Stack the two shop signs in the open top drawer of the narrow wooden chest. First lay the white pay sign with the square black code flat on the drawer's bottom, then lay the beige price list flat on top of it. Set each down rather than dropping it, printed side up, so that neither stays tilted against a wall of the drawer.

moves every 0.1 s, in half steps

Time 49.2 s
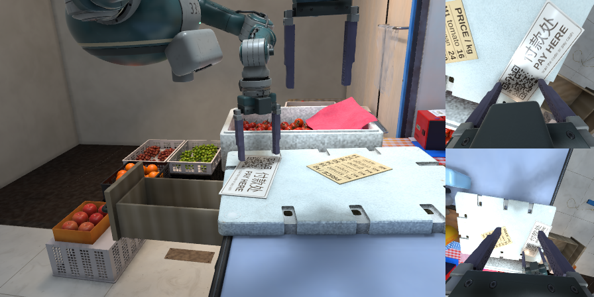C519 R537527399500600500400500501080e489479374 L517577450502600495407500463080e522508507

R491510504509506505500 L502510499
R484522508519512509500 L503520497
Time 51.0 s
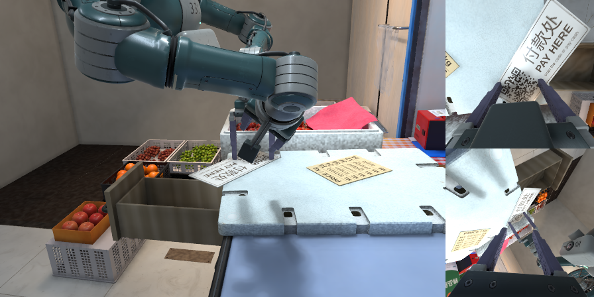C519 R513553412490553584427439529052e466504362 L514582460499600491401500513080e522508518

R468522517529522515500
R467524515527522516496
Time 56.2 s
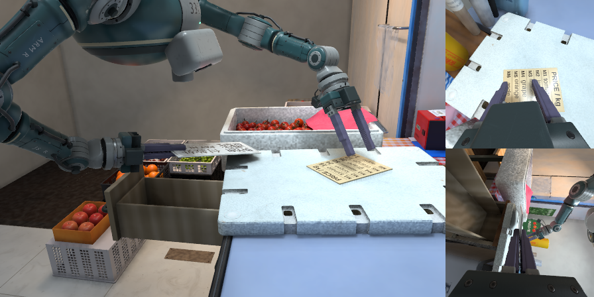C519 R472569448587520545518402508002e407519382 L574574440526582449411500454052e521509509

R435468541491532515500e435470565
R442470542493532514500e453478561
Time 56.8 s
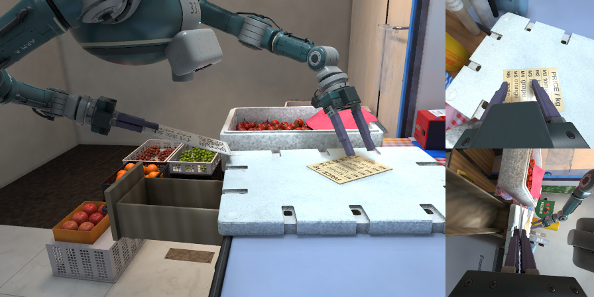C519 R455560461592538509538407503002e393513404 L574574440527582449411500454052e521509509

R463482544499532516500e493502580
R467492539500532515500e502506581
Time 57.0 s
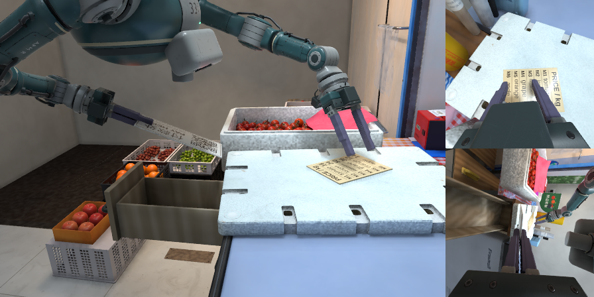C519 R451558466590543498543410499002e391513413 L574574440526582449411500454052e521509509

R482526528500530515500e518524573
R501562517500528515500e535542561
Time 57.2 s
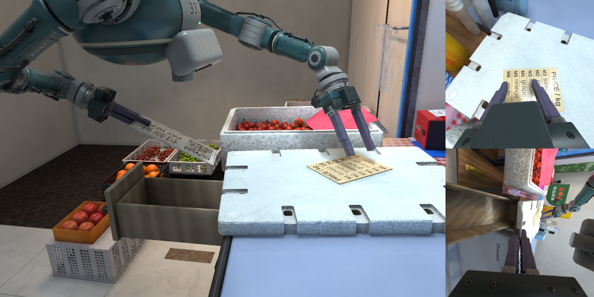C519 R450562468587548488548412494002e393515421 L574574440527582449411500453052e521509509

R522584505502520514500e542550542
R536590497503512512500
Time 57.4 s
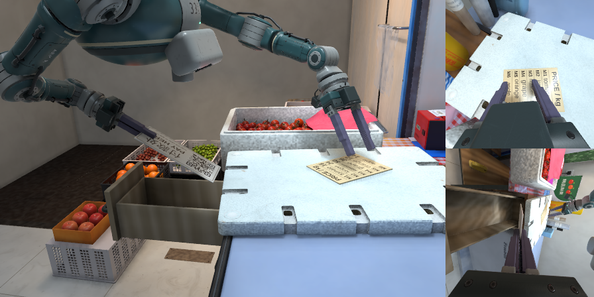C519 R453571469583552483551415490002e397520426 L574574440527582449411500453052e521509509

R546592490502506510500
R550590488503502507500
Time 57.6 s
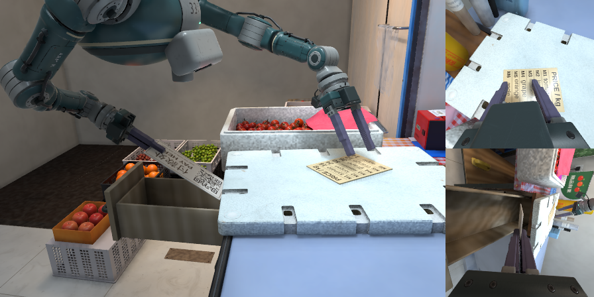C519 R458581468581555481554416488002e401524428 L574574440527582449411500453052e521509509

R551586487503500507500
R548580489502498508500
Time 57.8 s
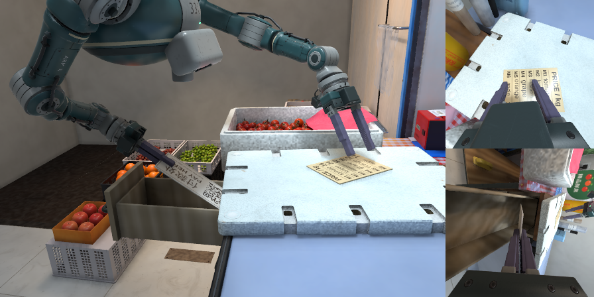C519 R463590466580557482556418487002e405528429 L574574440527582449411500453052e521509509

R538566491
R525552493502500504500
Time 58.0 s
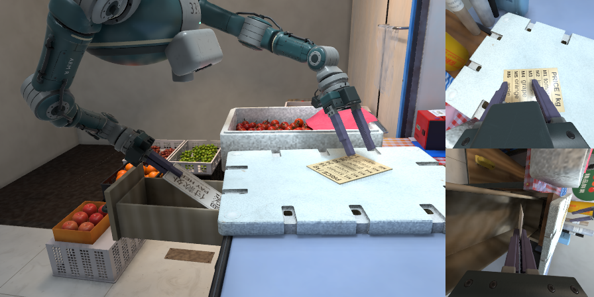C519 R467597465579558482557419488002e409531430 L574574440527582449412500453052e521509509

R517538494
R512526497
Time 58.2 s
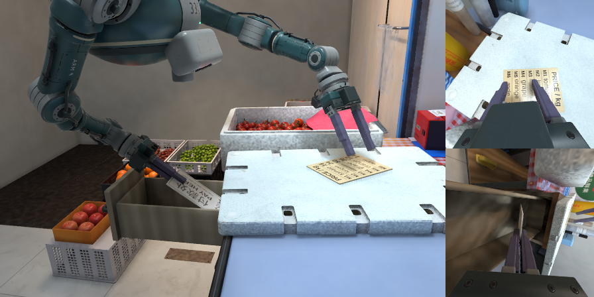C519 R469600465579559482558419487002e412533431 L574574440527582449411500453052e521509509

R506514499
hold
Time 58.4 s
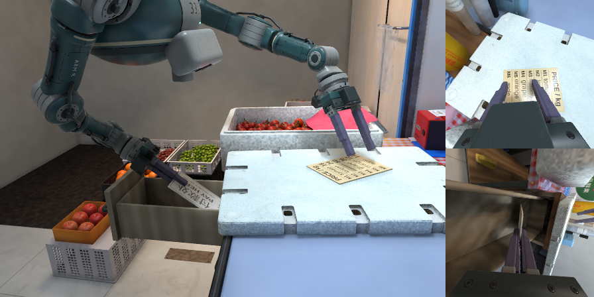C519 R469601465579559482557419487002e413533431 L574574440527582449411500453052e521509509

hold
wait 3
R496502502
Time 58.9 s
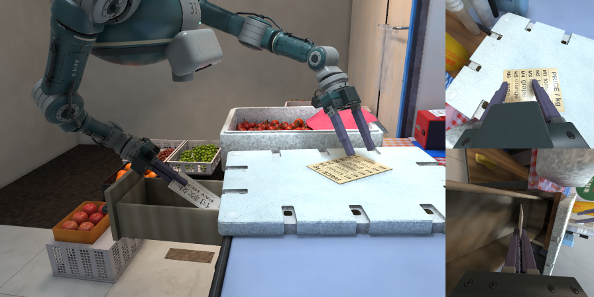C519 R469601465579559482557419487002e414533431 L574574440527582449411500453052e521509509

hold
hold
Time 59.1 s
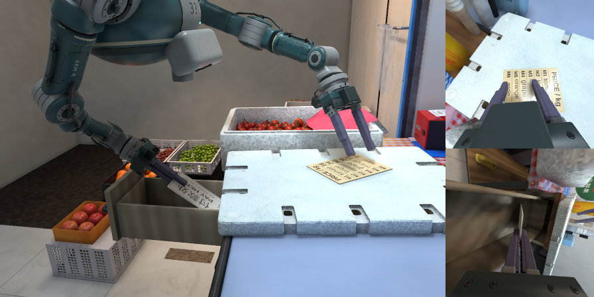C519 R469601465579558482557419487002e414533432 L574574440527582449411500453052e521509509

hold
R503502501500500500540
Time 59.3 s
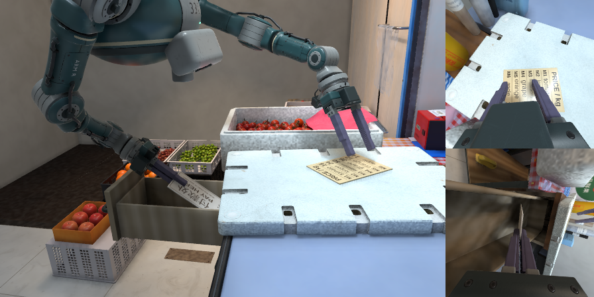C519 R469601465579559482557419487002e414533432 L574574440527582449411500453052e521509509

R503502501500500500540
R502502499501500502540
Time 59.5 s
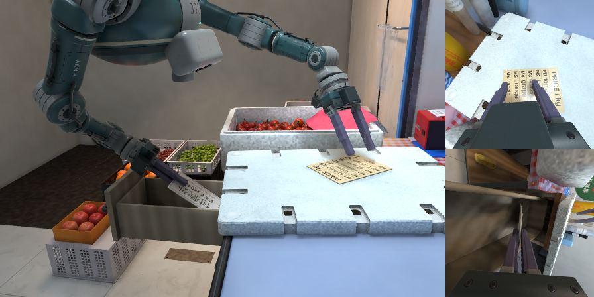C519 R469602465579558482557419487009e414533432 L574574440527582449411500453052e521509509

R502504499501500502540
R504504498500500500540
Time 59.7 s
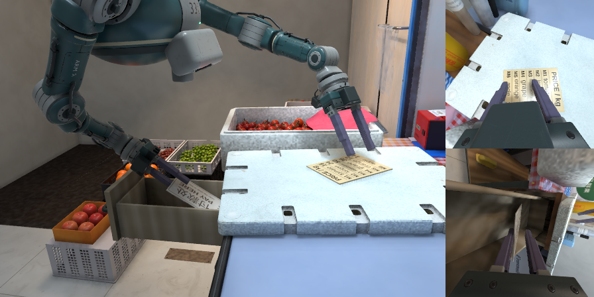C519 R469602465579559482557419487027e414533432 L574574440527582449411500453052e521509509

R504502500500500500540
R504502498500500500540
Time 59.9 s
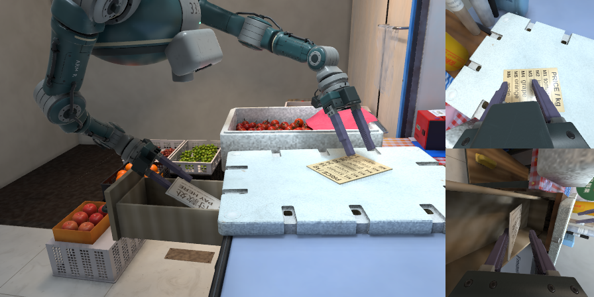C519 R470602465579559482557419487045e414534432 L574574440527582449411500453052e521509509

R502502499500500500539 L500504500
R504502498 L500516500
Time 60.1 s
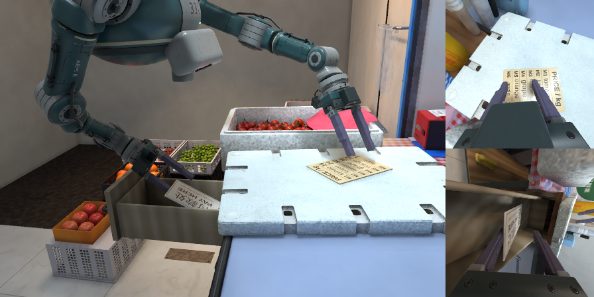C519 R470603465579559482557419487063e414534432 L574574440527582449411500453052e521510509

R504504500501500502500 L499528498
R502516499501500506500 L499532498
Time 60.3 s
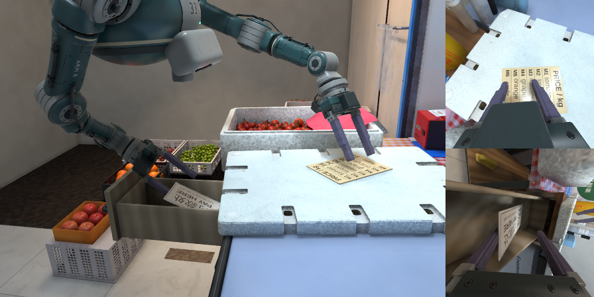C519 R470603465578560482558420487080e415534432 L574578440526582449411500454052e520511507

R500528500503500512500 L500530500
R500540500505500515500 L502524499
